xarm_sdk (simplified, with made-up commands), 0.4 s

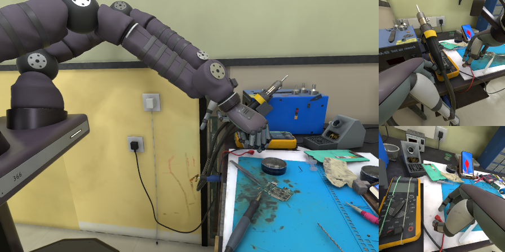R 741 53 197, 15 27 -95, 79 -61 -5, 13, tips 16 21 139, 15 63 141, 6 35 80, -9 32 70, -22 32 62. L 665 198 213, -8 -54 -84, -99 17 -2, 82, tips 15 25 137, 15 -109 140, 7 -35 80, -9 -32 70, -22 -31 62. Camera 555 -568 477, 0 95 -32, 100 -1 -3
right.set_servo_cartesian([740.8, 52.7, 197.5, -177.2, -17.7, 51.5])
right.set_gripper_position(95)
right.move_thumb(15.6, 21.1, 139.1)
right.move_index(15.2, 62.6, 140.9)
right.move_middle(6.4, 35.2, 79.8)
right.move_ring(-9.2, 32.5, 70.3)
right.move_little(-21.9, 31.8, 62.5)
left.set_servo_cartesian([664.6, 198.0, 213.0, -178.9, -33.0, -100.5])
left.set_gripper_position(608)
left.move_thumb(15.1, 24.7, 137.3)
left.move_index(15.1, -109.4, 140.3)
left.move_middle(6.6, -34.6, 79.9)
left.move_ring(-8.7, -31.9, 70.4)
left.move_little(-21.9, -31.4, 62.5)

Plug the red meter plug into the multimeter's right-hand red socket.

right.set_servo_cartesian([741.0, 53.0, 188.4, -177.2, -17.8, 51.5])
right.set_gripper_position(96)
right.move_thumb(15.6, 20.7, 139.2)
right.move_index(15.2, 63.0, 140.9)
right.move_middle(6.4, 35.3, 79.7)
right.move_ring(-9.2, 32.5, 70.4)
right.move_little(-22.0, 31.9, 62.5)
left.set_servo_cartesian([663.9, 198.1, 210.1, -179.9, -32.9, -99.9])
left.set_gripper_position(609)
left.move_thumb(15.0, 24.4, 137.4)
left.move_index(12.8, -110.2, 140.4)
left.move_middle(6.6, -34.6, 79.8)
left.move_ring(-8.7, -31.9, 70.3)
left.move_little(-21.9, -31.4, 62.4)
